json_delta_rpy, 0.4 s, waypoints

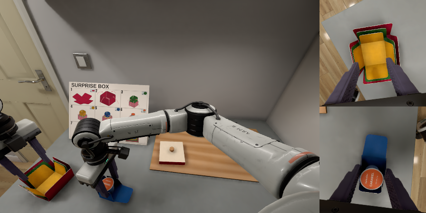R 442 -5 50, 0 0 -100, -70 71 0, 53. L 588 203 120, 0 0 -100, 61 -79 0, 59. Base. Camera 147 -44 550, 72 -41 -56, -50 -87 0

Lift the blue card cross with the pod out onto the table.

{"right": {"position": {"x": 0.7, "y": -0.4, "z": -2.0}, "rotation": {"roll": 0.0, "pitch": -0.1, "yaw": 0.0}, "grip": 0.53}, "left": {"position": {"x": 0.2, "y": 0.0, "z": -0.3}}, "base": {"forward": 0.1, "left": 0.1, "turn_left": 0.0}}
